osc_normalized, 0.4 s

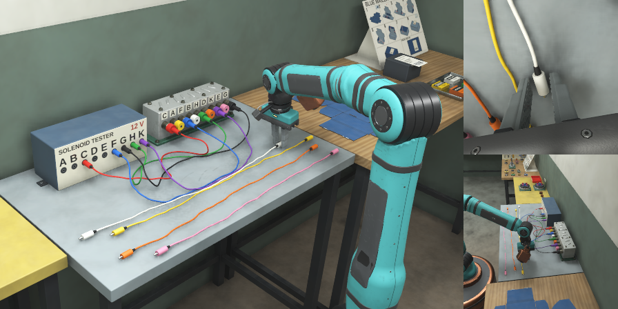R 500 -371 20, -4 -17 -99, 98 -21 0, 23. Camera -126 1131 865, 41 -77 -49, -86 -50 6

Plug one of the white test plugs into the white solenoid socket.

[-0.002, -0.003, -0.014, 0.000, 0.000, 0.000, 0.59]
